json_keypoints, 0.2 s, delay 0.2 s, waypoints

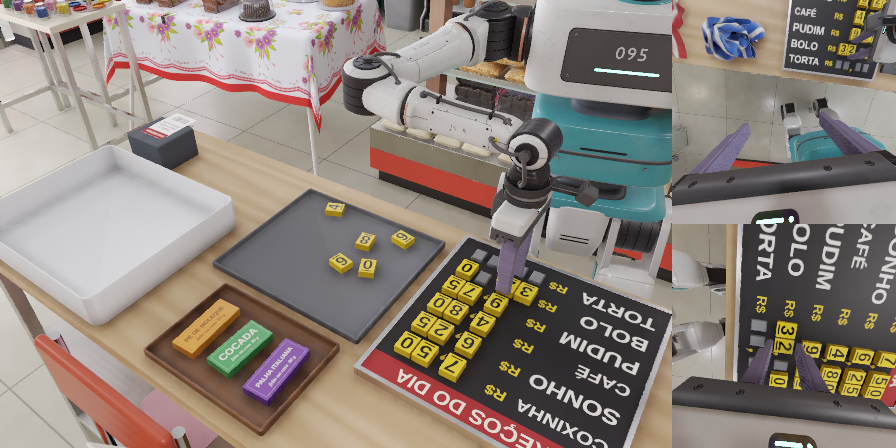R 412 -118 895, 0 0 -100, 96 -27 0, 41. L 266 158 1159, 0 0 -100, 0 -100 0, 128. Base. Camera 1171 -112 1573, -73 -31 -61, -36 93 -5
{"right": {"points": [412.2, -118.5, 1014.8, 382.6, -110.0, 894.8, 441.7, -126.3, 894.7]}, "left": {"points": [266.4, 157.9, 1278.8, 266.4, 83.7, 1158.9, 266.3, 231.7, 1158.7]}, "base": [0.0, 0.0, 0.000]}

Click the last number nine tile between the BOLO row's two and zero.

{"right": {"points": [411.6, -123.5, 1026.8, 380.2, -113.9, 906.9, 442.2, -131.1, 906.6]}, "left": {"points": [266.4, 157.8, 1278.7, 266.4, 83.7, 1158.8, 266.3, 231.7, 1158.6]}}
